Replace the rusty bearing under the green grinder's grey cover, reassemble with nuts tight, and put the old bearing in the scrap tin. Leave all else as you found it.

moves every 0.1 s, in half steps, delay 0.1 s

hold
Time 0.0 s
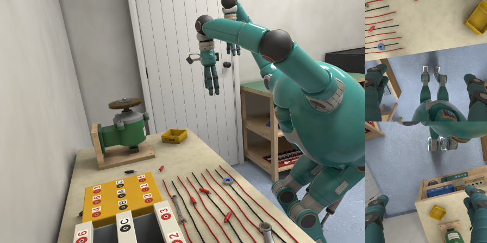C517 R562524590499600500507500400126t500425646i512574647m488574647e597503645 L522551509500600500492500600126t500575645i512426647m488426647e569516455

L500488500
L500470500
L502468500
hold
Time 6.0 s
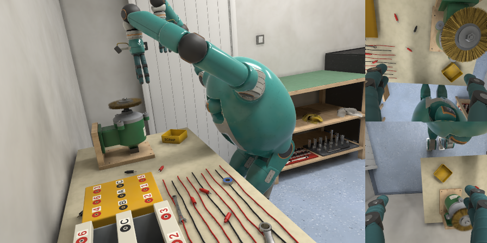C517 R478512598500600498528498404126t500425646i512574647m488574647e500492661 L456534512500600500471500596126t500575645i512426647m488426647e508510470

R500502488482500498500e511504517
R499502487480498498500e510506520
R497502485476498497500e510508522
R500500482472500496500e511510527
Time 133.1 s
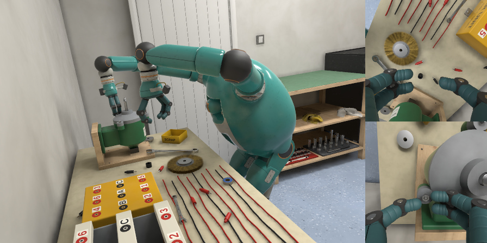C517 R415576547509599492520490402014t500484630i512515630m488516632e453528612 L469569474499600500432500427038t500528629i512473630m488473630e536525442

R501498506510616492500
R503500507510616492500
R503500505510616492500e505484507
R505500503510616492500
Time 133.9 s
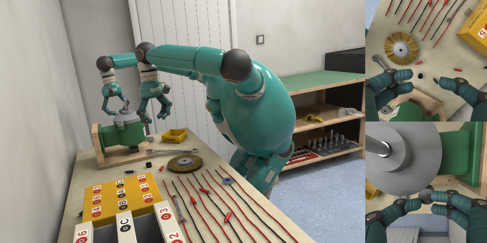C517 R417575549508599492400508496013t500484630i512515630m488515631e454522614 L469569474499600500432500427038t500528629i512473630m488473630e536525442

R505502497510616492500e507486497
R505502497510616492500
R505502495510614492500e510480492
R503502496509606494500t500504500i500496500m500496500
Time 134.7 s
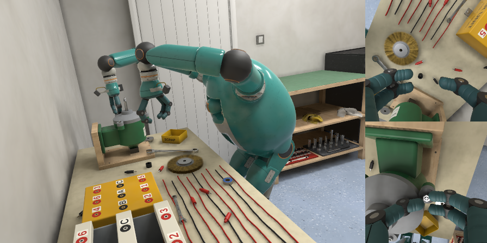C517 R418575548508599492459511591005t500488629i512512631m488510631e457518613 L469569474499600500432500427038t500528629i512473630m488473630e536525442

Rt500504500m500495500
R500504500500490500500t500502500m500496500
R497504504497450504500t500502498i500495498m500498498
R497504505493408507500e494512509
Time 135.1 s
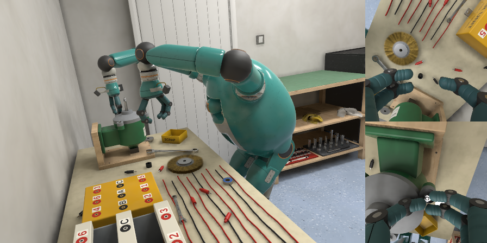C517 R418575548508599492446511584001t500491630i512513631m488505631e456519613 L469569474499600500432500427038t500528629i512473630m488473630e536525442

R496504507490386508500t500502498i500493498m500499498
R495504505490382508500t500504498
R493504503492384509500m500499500e494518501
R494504501492384509500t500505497i500493497m500498499
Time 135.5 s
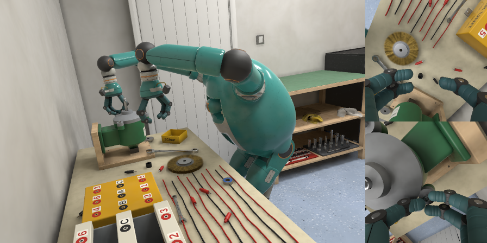C517 R417576549508599492401509514000t500490629i512511631m488504629e454522615 L469569474499600500432500427038t500528629i512473630m488473630e536525442

R494502501490384508500
R492502498490382508500e495514495
R493502496490384508500t500506497i500493496m500498499e497512493
R493502496490384508500e497512493
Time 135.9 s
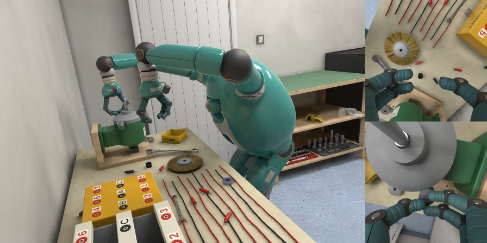C517 R416576549508599492425501433000t500491629i512511631m488503628e453525614 L469569474499600500432500427038t500528629i512473630m488473630e536525442

R493502494490384508500e496514491
R495502493490384508500t500507496i500492495m500498499e496516491
R496502491490384508500
R498500491490384508500t500508496i500491495m500498499e499510494
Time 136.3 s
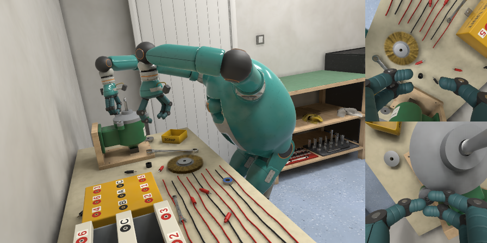C517 R416576548509599493502492400000t500491628i512511631m488501628e453528612 L469569474500600500432500427038t500528629i512473630m488473630e536525442

R500500490488384508500e498506491
R502502490490382508500t500509495i500489494m500497499e499508494
R504502491490382508500e499512496
R506502491490384508500t500510494i500488492m500497498e498510498
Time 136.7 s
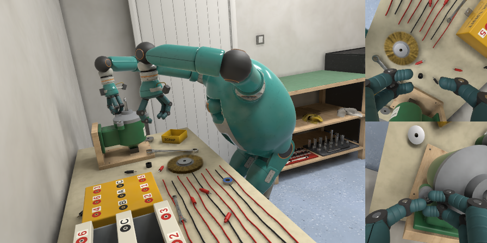C517 R416576547509599492578488438000t500491629i512511632m488501628e452530612 L469569474500600500432500427038t500528629i512473630m488473630e535525442

R506502491490384508500e500508500
R507500493490382510500i500487492m500496498e496508499
R509500496490382508500e497512504
R509502496490384508500t500511493i500486492m500496497e497508504
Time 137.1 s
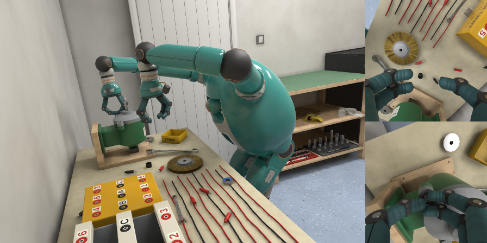C517 R416576546508599492599493509000t500491629i512511631m488500628e452531612 L469569474499600500432500427038t500528629i512473630m488473630e536525442

R509502498490384508500e497510505
R510500500490390508500t500509495i500490495m500497498e494510507
R508500500495430505500t500503498i500497498m500499499e499504504
Rt500499500i500501500m500501500
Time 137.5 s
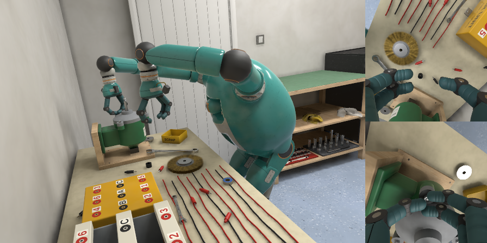C517 R417576546507599492562502578000t500491629i512510631m488500628e451533613 L469569474499600500432500427038t500528629i512473630m488473630e536525442

Rt500498500i500503500m500502500
R504502499t500496500i500504500m500504500
Rt500495500i500505500m500505500
Rt500495500i500506500m500511502
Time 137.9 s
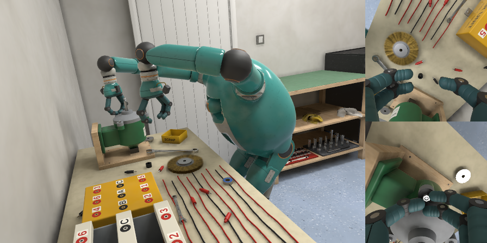C517 R418576546508599492559502581004t500488629i512514631m488503628e451533613 L469569474499600500432500427038t500528629i512473630m488473630e536525442

Ri500504500m500510502
Ri500502500m500508502
Rm500505501
Ri500499500m500504501
